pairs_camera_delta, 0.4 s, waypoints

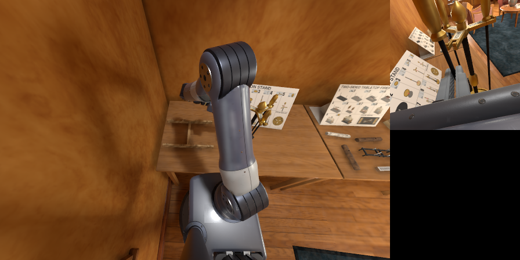R 182 -110 624, 95 28 13, -16 83 -54, 6. Base. Head 0 57. Camera 835, 0 -54 -84

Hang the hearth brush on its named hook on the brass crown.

position x=+8 y=+5 z=+5 rotation rx=+0.0 ry=+0.1 rz=+0.0 grip=-6 | base forward=+0 left=+0 turn_left=+0.0
